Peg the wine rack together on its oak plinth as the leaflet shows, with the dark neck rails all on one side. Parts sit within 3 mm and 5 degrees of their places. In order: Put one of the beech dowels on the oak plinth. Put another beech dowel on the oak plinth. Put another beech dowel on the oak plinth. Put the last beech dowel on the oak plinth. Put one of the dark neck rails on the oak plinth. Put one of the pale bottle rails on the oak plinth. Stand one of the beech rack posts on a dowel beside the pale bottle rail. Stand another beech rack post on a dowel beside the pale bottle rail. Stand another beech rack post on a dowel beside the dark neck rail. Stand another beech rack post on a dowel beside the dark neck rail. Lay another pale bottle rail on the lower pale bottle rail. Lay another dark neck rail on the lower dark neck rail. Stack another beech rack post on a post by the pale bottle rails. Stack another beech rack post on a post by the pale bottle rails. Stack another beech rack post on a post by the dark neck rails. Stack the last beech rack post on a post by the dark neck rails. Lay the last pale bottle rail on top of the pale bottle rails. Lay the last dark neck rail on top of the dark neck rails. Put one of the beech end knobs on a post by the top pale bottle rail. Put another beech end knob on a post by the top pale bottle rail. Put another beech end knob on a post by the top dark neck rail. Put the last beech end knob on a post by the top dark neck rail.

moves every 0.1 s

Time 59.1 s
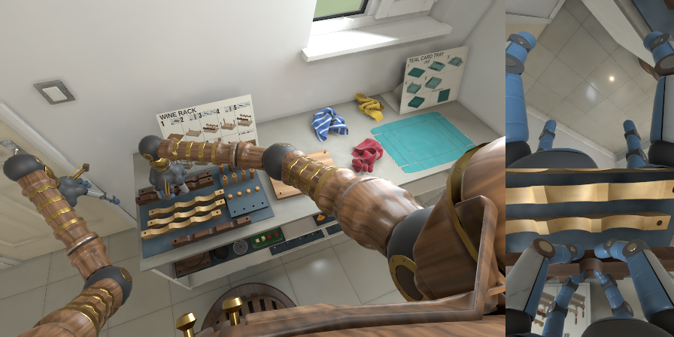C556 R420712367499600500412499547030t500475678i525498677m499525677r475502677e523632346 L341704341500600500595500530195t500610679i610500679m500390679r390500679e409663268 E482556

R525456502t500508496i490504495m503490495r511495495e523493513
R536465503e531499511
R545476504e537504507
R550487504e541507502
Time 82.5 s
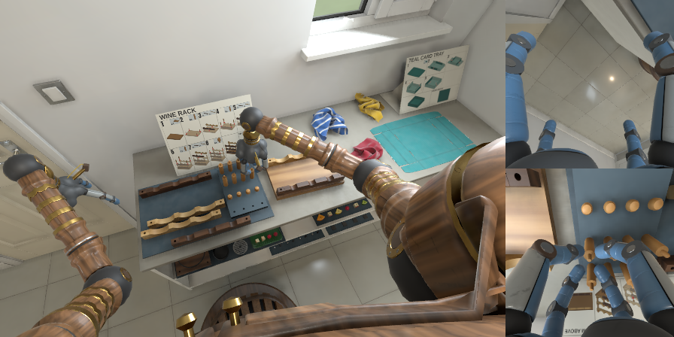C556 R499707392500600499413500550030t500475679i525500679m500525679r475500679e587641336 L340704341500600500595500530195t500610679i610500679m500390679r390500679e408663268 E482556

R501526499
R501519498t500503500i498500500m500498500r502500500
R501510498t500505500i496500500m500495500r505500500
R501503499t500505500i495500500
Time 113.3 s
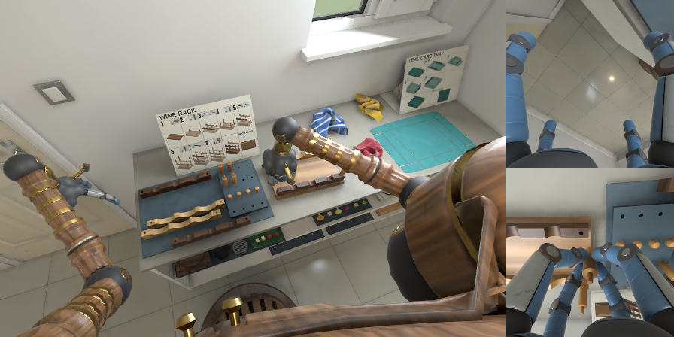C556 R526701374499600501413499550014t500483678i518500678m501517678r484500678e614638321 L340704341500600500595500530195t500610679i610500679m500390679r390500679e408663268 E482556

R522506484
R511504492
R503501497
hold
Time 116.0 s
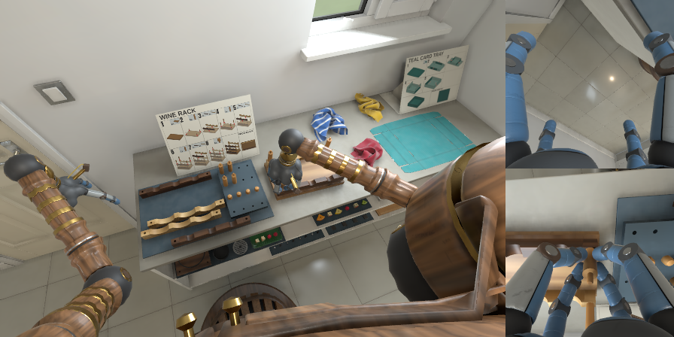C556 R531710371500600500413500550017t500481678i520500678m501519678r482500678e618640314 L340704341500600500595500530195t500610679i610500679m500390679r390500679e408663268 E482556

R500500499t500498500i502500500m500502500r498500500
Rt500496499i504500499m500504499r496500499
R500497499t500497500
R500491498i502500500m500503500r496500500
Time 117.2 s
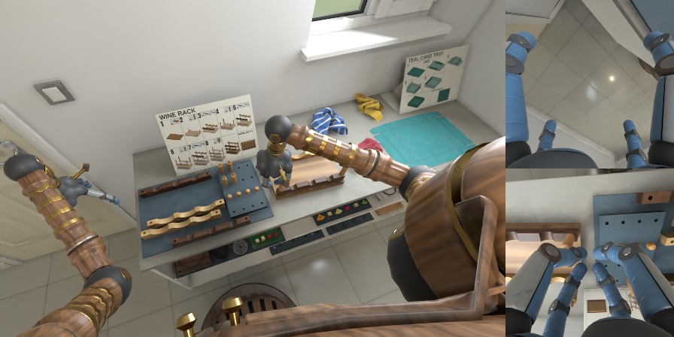C556 R519693369500600500413500550019t500481679i521500679m500520679r480500679e611634328 L340704341500600500595500530195t500610679i610500679m500390679r390500679e408663268 E482556

R448506486500499500500t500501499i498500499m500498499r502500499e459512520
R449509486t500503499i495500498m500495498r505500498e457511518
R449511486500499501500t500505498i492500496m500492496r508500496e457510515
R450511487t500506497i491500495m500491495r509500495
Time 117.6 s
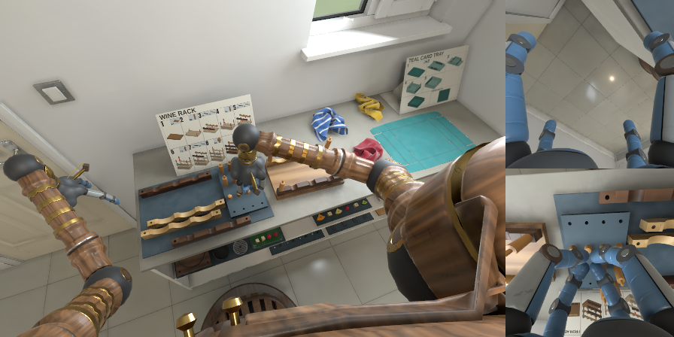C556 R493697362501600500412501548006t500486676i513500675m500512676r487500675e593639336 L340704341500600500595500530195t500610679i610500679m500390679r390500679e409663268 E482556

R451512487501498501500t500495502i505500503m500506503r495500503
R451513488t500494503
R450513488
R451513487500499501500e455502508
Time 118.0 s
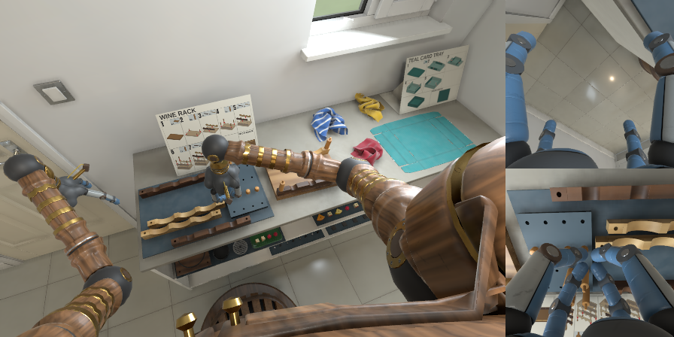C556 R473703358501600500412501547014t500482678i517500678m500516678r483500678e572643340 L340704341500600500595500530195t500610679i610500679m500390679r390500679e409663268 E482556

R451512488r499500501e456500508
R452512488501499502500e456500505
R455512488501498502500e458499502
R464509491e466498501
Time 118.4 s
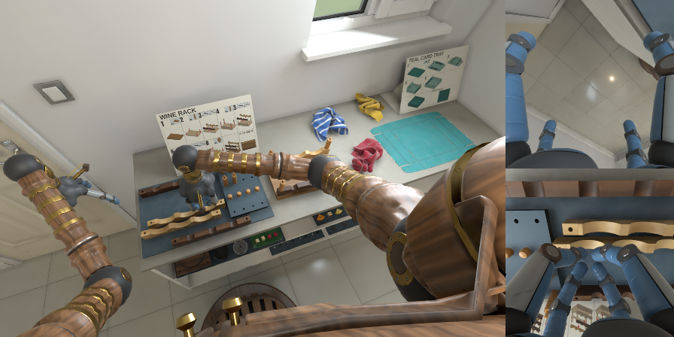C556 R451708352501600499411501545016t500481679i518500678m500518678r482500679e552642343 L340704341500600500595500530195t500610679i610500679m500390679r390500679e409663268 E482556

R475505494
R489502498
hold
hold
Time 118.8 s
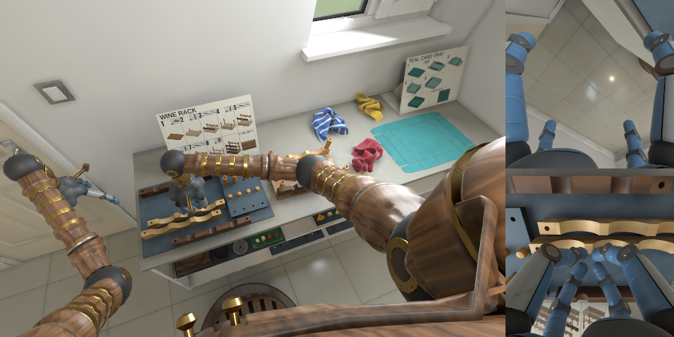C556 R442711350500600500410501545016t500481679i518500678m500518678r482500679e546642343 L340704341500600500595500530195t500610679i610500679m500390679r390500679e409663268 E482556

hold
hold
hold
R501510499
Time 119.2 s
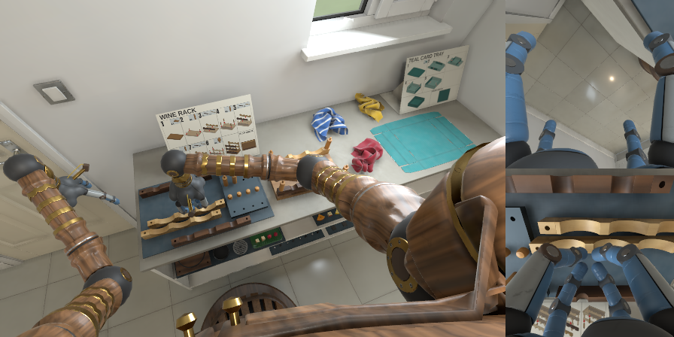C556 R442711350500600500410500545016t500481679i518500678m500518678r482500679e546642343 L340704341500600500595500530195t500610679i610500679m500390679r390500679e409663268 E482556

R501519499
R502521499
R501517499
R498509498
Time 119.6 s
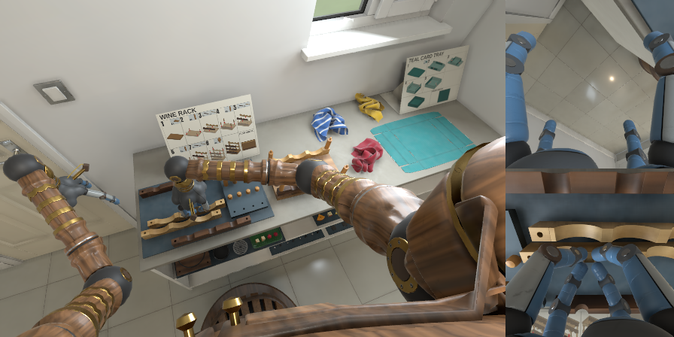C556 R442719350500600500411500545016t500481679i518500678m500518678r482500679e546644340 L340704341500600500595500530195t500610679i610500679m500390679r390500679e409663268 E482556

R492502496
R485502498
R478502500i500500501e475491505
R474502502
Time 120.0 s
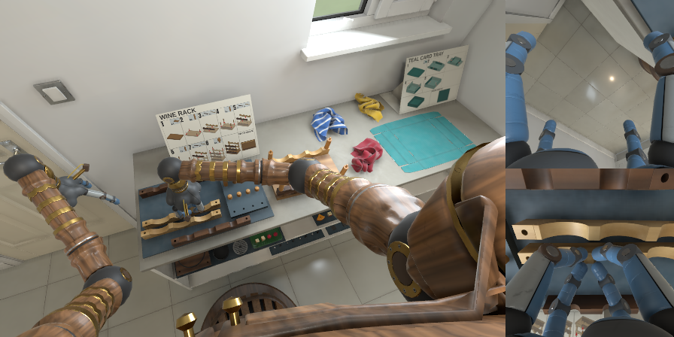C556 R435720350500600500410500545016t500482679i519500679m500518678r482500679e538642341 L340704341500600500595500530195t500610679i610500679m500390679r390500679e409663268 E482556

R473502503
R477502502
R484501501t500497500i502500499m500503500r497500500
R492496500t500490500i509500499m500509500r490500500
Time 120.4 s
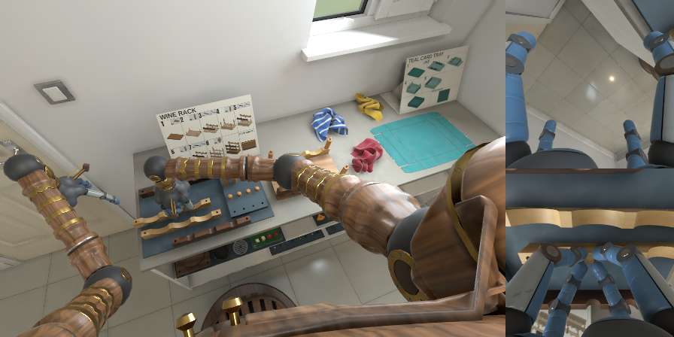C556 R425720351501600500410501545017t500481679i519500679m500518678r481500679e529639342 L340704341500600500595500530195t500610679i610500679m500390679r390500679e409663268 E482556

R498489499t500483500i516500499m500514500r483500499
R498482498i512500500r487500500
R495480496t500495501i506500501m500507501r494500501
R487489493t500501500
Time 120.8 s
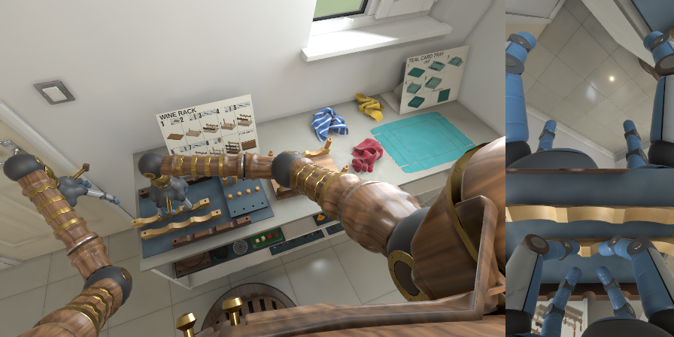C556 R423713350500600500410500545046t500465679i532500679m500531678r467500678e527638343 L340704341500600500595500530195t500610679i610500679m500390679r390500679e409663268 E482556

R481501492
R481507492e476493497
R486507494t500501500
R494504496
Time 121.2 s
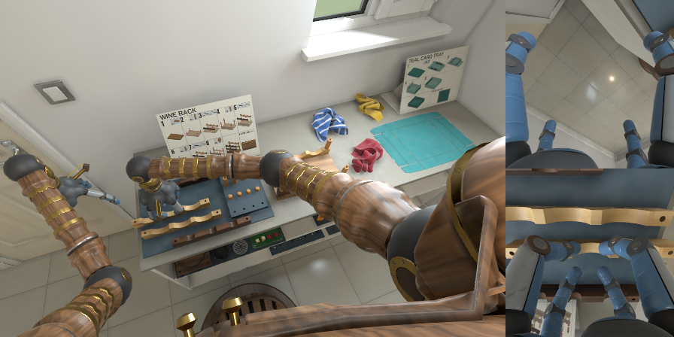C556 R415716348501600500410501545045t500467679i533500679m500532679r467500679e519635341 L341704341500600500595500530195t500610679i610500679m500390679r390500679e410663268 E482556

hold
hold
R501499500500500500500
hold
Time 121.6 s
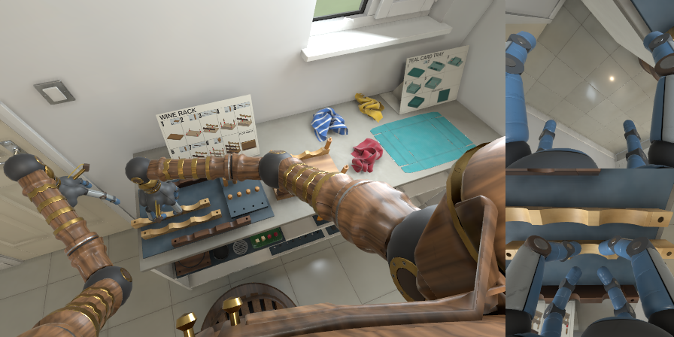C556 R415716347500600500410500545044t500468679i533500679m500532679r467500679e518635341 L340704341500600500595500530195t500610679i610500679m500390679r390500679e409663268 E482556

hold
R503511499
R504522499501499500500
R503526499
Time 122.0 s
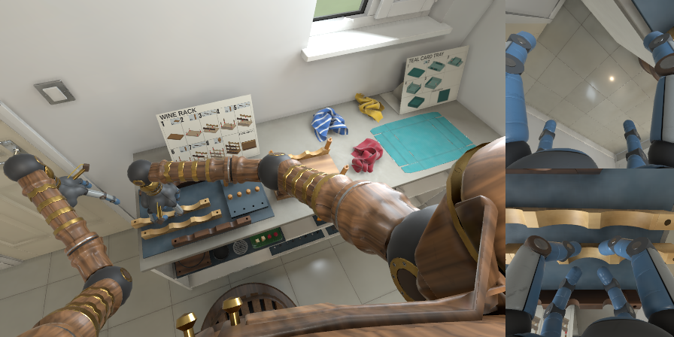C556 R415720347501600500410501544044t500468679i533500679m500532679r467500679e518637340 L341704341500600500595500530195t500610679i610500679m500390679r390500679e409663268 E482556

R502523500t500503500i496500500m500497500r504500500
R502514499t500505500i494500500m500495500r506500500
R501505499500500501500t500505500i494500500m500494500r506500500
Rt500505500i495500500m500495500r505500500
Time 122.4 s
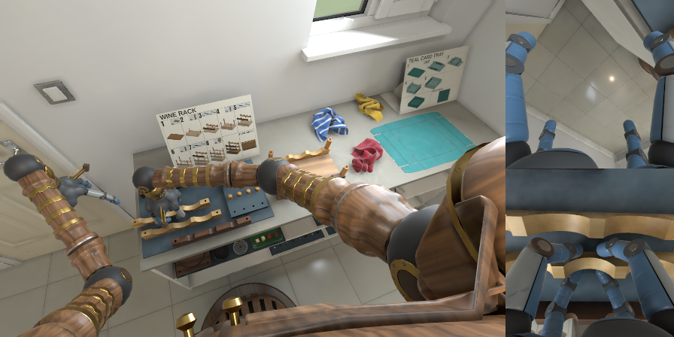C556 R415728347500600500410500544036t500472679i528500679m500528679r472500679e518639337 L341704341500600500595500530195t500610679i610500679m500390679r390500679e409663268 E482556

Rt500502499i496500498m500496498r504500498
Rt500504497i491501495m501492495r508500495
R501497499t500505497m501492495r509499495
R501489499t500505497
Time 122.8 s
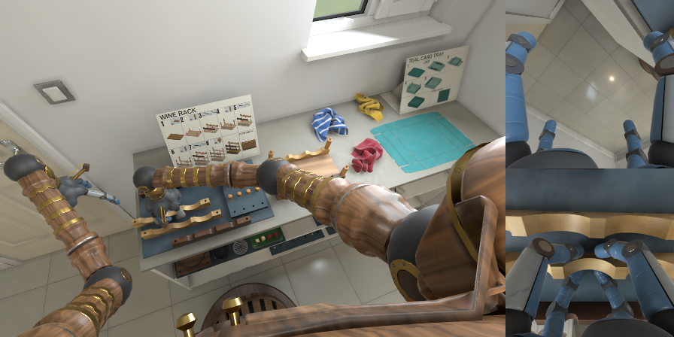C556 R415728347500600500410500544032t500473678i525499678m499525678r475501678e518639337 L340704341500600500595500530195t500610679i610500679m500390679r390500679e409663268 E482556

R503480500t500505497r507497497e502493508
R511474504i493503496m503494497e510493512
R521472510t500505497i492503496m503493497r508496496
R532474516t500506497i491503496m503492496r509496496
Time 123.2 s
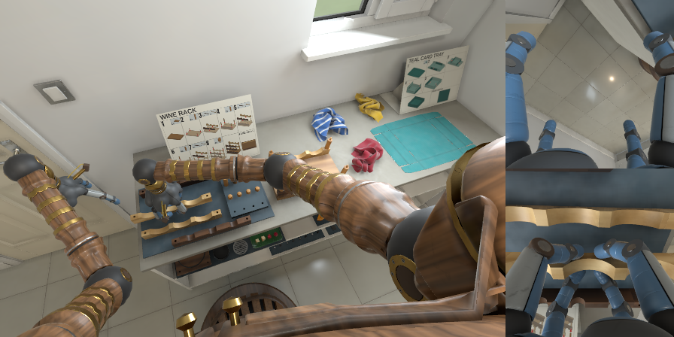C556 R420718350500600501410499544031t500474677i525499677m498525677r475501678e524637342 L341704341500600500595500530195t500610679i610500679m500390679r390500679e410663268 E482556

R541477520t500507497i490503495m503490495r511496495
R545481522499501499500r511495495e539499511
R546483523i490504495m504490495e538498510
R546485523500501499500t500507497e538498507
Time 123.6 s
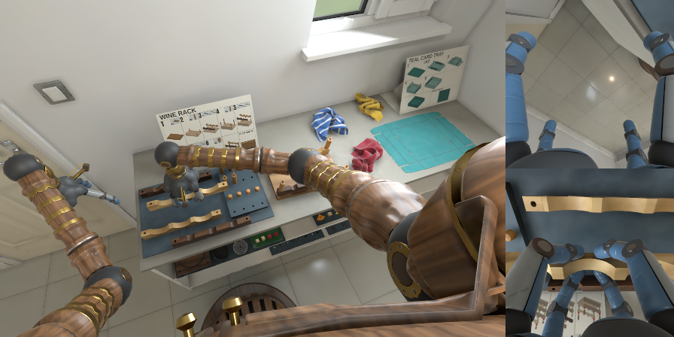C556 R438709359499600500410499544031t500474677i524498677m498525677r475501677e542638346 L340704341500600500595500530195t500610679i610500679m500390679r390500679e409663268 E482556

R546486523e538498505
R546487523r510494495e537497504
R547488524e536496503
R547488524499501499500e536495501
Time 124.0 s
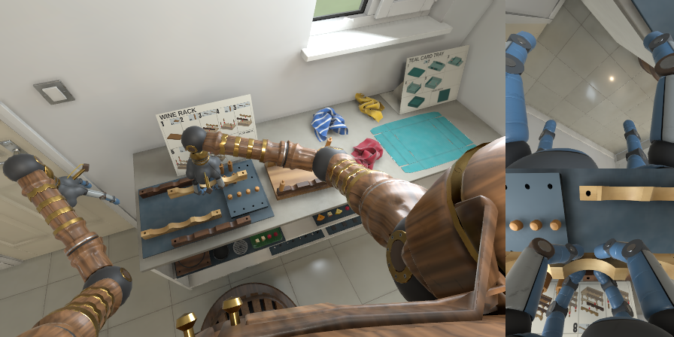C556 R458703370499600501411499545031t500474678i524499677m498524677r475501677e560638347 L340704341500600500595500530195t500610679i610500679m500390679r390500679e409663268 E482556

R547489523e535495500
R547489523500501499500t500508496i490505495m505491496r510493495e534494499
R547489523e533493499
R547490523e532492498
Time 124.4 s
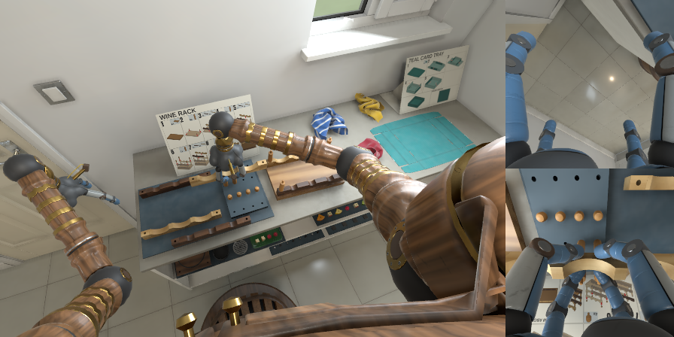C556 R478699380500600501411499546031t500474677i524499677m499525677r475501677e577636345 L340704341500600500595500530195t500610679i610500679m500390679r390500679e409663267 E482556

R546490523e530492498
R546490523499501500500m506491496r510492495e529491497
R546490523e527490497
R546490524500501499500e526489497
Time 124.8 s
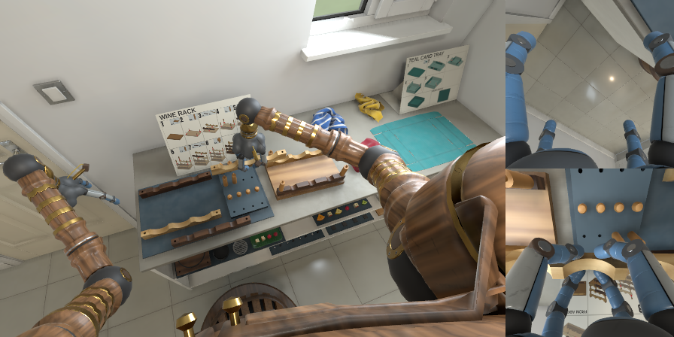C556 R499695391499600500412499547031t500474677i524499677m499525677r475501677e592632343 L340704341500600500595500530195t500610679i610500679m500390679r390500679e408663267 E482556

R545491523e524490497
R545491523500501499500e523489496
R546491523i490506495r510491495e522488496
R546492523500501500500e521488496
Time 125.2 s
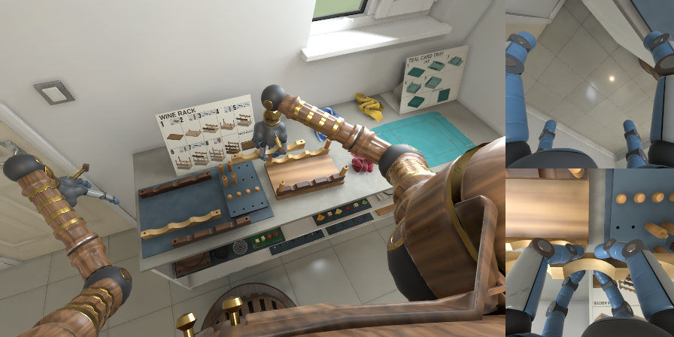C556 R519691402500600500412500548031t500474677i524499677m499525677r475501678e603628340 L340704341500600500595500530195t500610679i610500679m500390679r390500679e408663267 E482556

R546492523e520488497
R546492523e518488497
R545493522501501499500e515489498
R545495522i490507495m507491496e514489498
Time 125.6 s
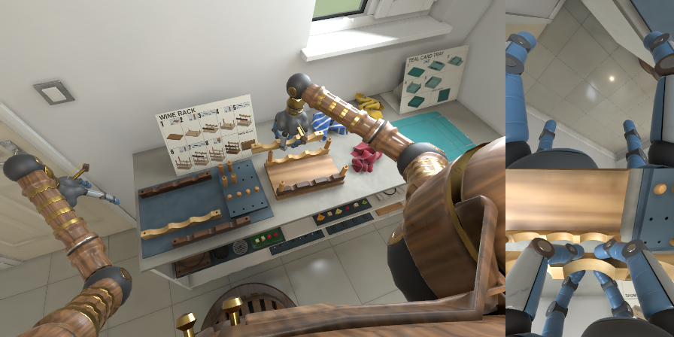C556 R540688413500600500413500549031t500474677i524499677m499525677r475501678e613623338 L340704341500600500595500530195t500610679i610500679m500390679r390500679e408663267 E482556

R542499521e511490499
R532503516
R520505509
R509503503
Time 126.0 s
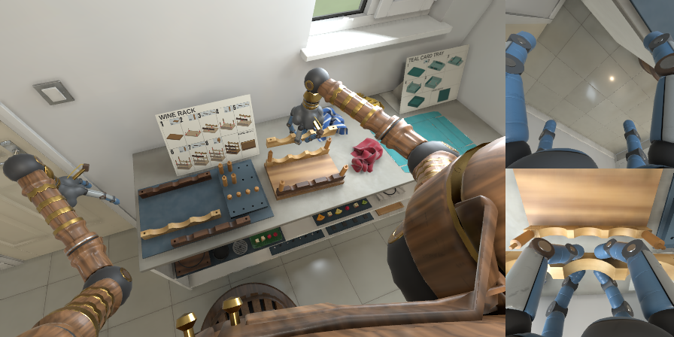C556 R554690420500600500413500549031t500474677i524499677m499525677r475501678e616620336 L340704341500600500595500530195t500610679i610500679m500390679r390500679e408663267 E482556

R502500500
Rm508491495
hold
hold
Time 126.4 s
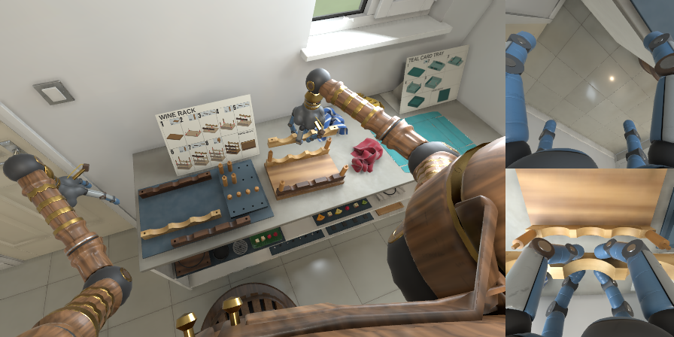C556 R555690421500600501413500549031t500474677i525499677m499525677r475501678e617620336 L340704341500600500595500530195t500610679i610500679m500390679r390500679e408663267 E482556

hold
hold
R499498498
hold
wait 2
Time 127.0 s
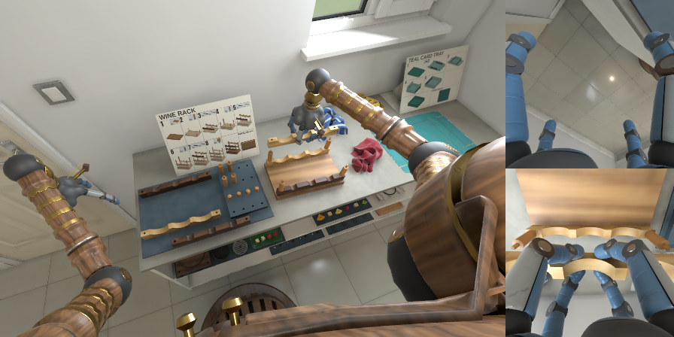C556 R555690421500600501413500549031t500474677i525499677m499525677r475501678e617620336 L340704341500600500595500530195t500610679i610500679m500390679r390500679e408663267 E482556

R499500498
R499502497
R499503497t499509495i490508495m509491495
R500504497
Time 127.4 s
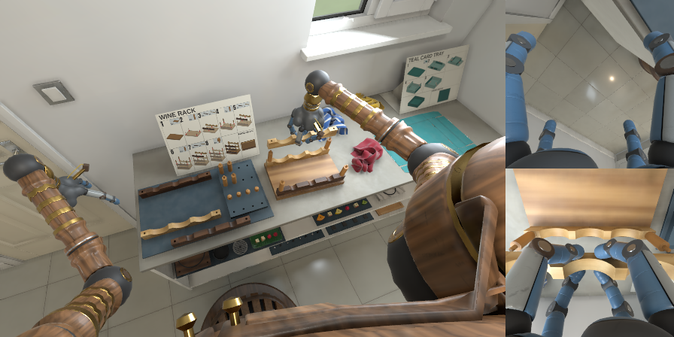C556 R554692420500600501413500549031t500474677i525499677m499525677r475501677e617621335 L340704341500600500595500530195t500610679i610500679m500390679r390500679e408663267 E482556

R500504496499500499500
R499503496
R499503497
R499504497
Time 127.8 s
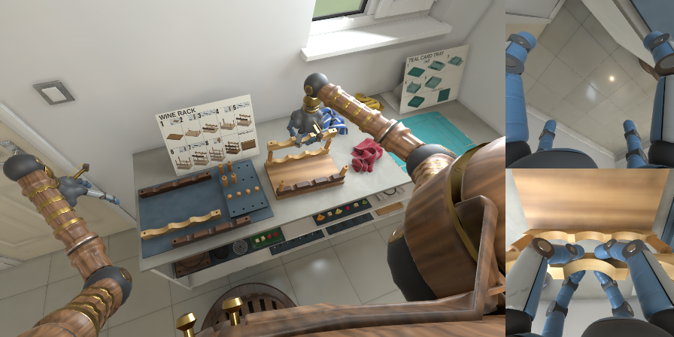C556 R555694419501600500413501549031t500474677i525499677m499525677r475501677e616622335 L340704341500600500595500530195t500610679i610500679m500390679r390500679e408663267 E482556

R499504497
R500503497
R500503498
R499504499
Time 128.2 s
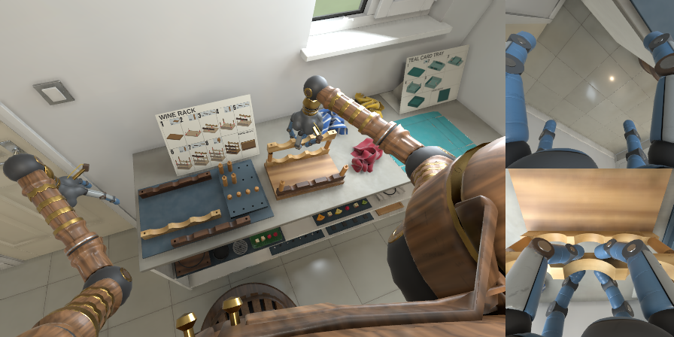C556 R555696419501600500413501549031t500474677i525499677m499525677r475501677e616623335 L340704341500600500595500530195t500610679i610500679m500390679r390500679e408663267 E482556

R499504499
R500503499
R500503499
R500503498
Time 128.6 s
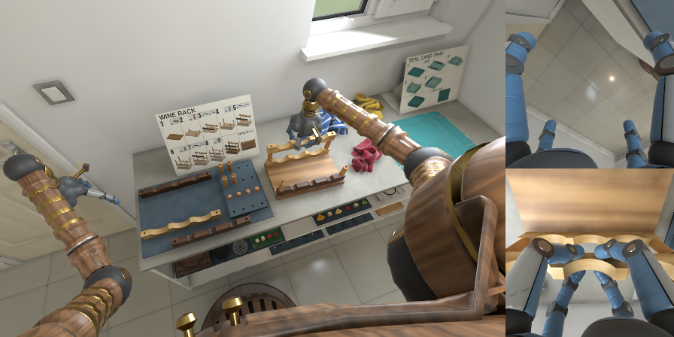C556 R554699419501600500413501549031t500474677i525499677m499525677r475501677e615624334 L340704341500600500595500530195t500610679i610500679m500390679r390500679e408663267 E482556

R500503498
R500503499
R499502499
hold
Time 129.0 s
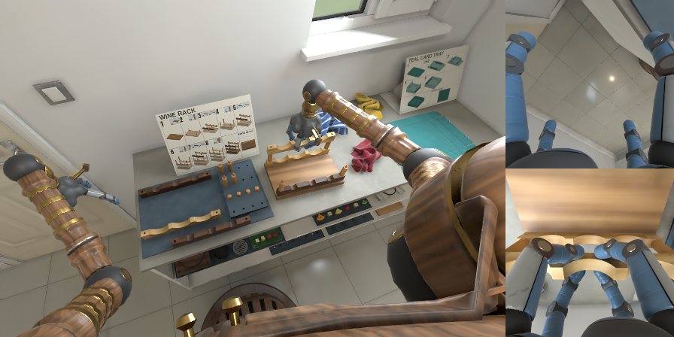C556 R555700419501600500413501549030t500474677i525499677m499525677r476501677e615625334 L340704341500600500595500530195t500610679i610500679m500390679r390500679e408663268 E482556

hold
Rt500505498i494504497m504494498r506496497
R499500498t500501500i499501500m501499500r501499500
Rt500499500i501500500m500501500r499500500
Rt500499500i502500500m501502500r499499500
Rt500498500i502501500m501502500r498499500
Rt500498500i503501500m501503500r498499500
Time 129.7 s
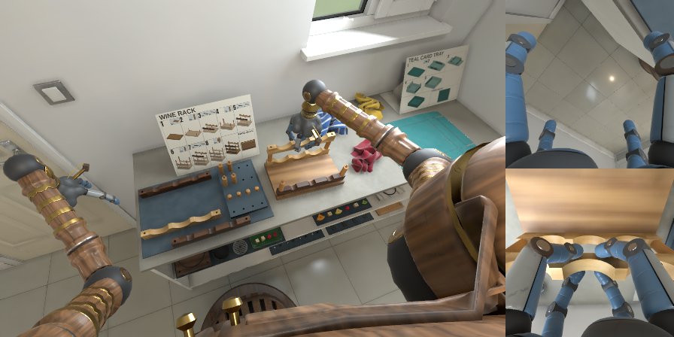C556 R554700419501600500413501549035t500472678i527498678m498527677r473501678e615625334 L340704341500600500595500530195t500610679i610500679m500390679r390500679e408663268 E482556

R500499499t500496500i504501500m501504500r496499500
R500497499
R500491499i503500500r496500500e500494505
R500485498i503501501m500502501r497500501e502491506
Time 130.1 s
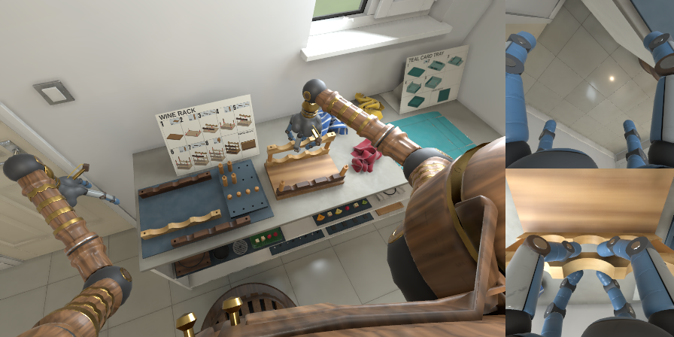C556 R554699419501600500413501549042t500468678i530499678m499531677r470501678e615624334 L340704341500600500595500530195t500610679i610500679m500390679r390500679e408663267 E482556

R500477498t500498501i503501501m501503501r497500501
R498471498t500500501i501501501m501501501r499499501
R490470497t500501500i497500499m501497499r503499499
R480473494t500501500i500500501m500500501r500499500
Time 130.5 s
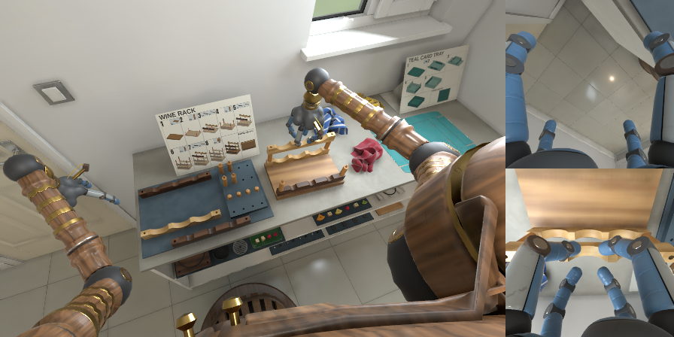C556 R553687418501600500413501549044t500468678i532500678m500532678r468500679e617620336 L340704341500600500595500530195t500610679i610500679m500390679r390500679e408663268 E482556

R466482490
R455491487500499500500i501500501r499500501e479499517
R449499486e475502517
R449504486e471505516
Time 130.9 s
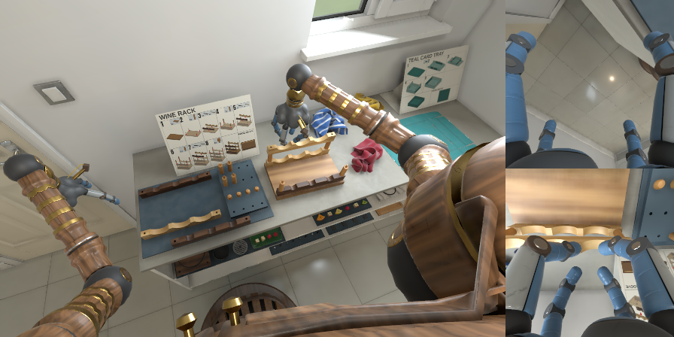C556 R535683414501600500413501549044t500468678i532500679m500532679r468500679e610620342 L340704341500600500595500530195t500610679i610500679m500390679r390500679e408663268 E482556

R449508485500499500500e469508515
R450508485e468508514
R451509485e467507513
R451511486e466506512
